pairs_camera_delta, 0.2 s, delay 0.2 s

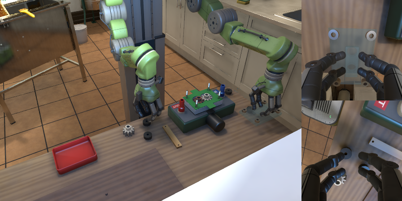R -9 55 935, 4 78 62, 78 37 -51, 26, tips 18 -21 147, 18 21 147, -18 21 147, -18 -22 147. L 443 33 936, 3 79 61, -46 -54 71, 24, tips 18 20 146, 18 -20 146, -18 -20 146, -18 20 146. Base. Camera 1548, -3 -79 -61

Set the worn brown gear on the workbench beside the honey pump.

R: position x=+44 y=-61 z=-31 rotation rx=+4.9 ry=+8.2 rz=+1.2 grip=+1 index index_x=+0 index_y=+0 index_z=+0 middle middle_x=+0 middle_y=+0 middle_z=+0 ring ring_x=+0 ring_y=+0 ring_z=+0 | L: position x=+0 y=+0 z=+1 grip=-15 thumb thumb_x=+0 thumb_y=-6 thumb_z=-2 index index_x=+0 index_y=+11 index_z=-4 middle middle_x=+0 middle_y=+12 middle_z=-4 ring ring_x=+0 ring_y=-12 ring_z=-4 | base forward=+0 left=+0 turn_left=+0.0
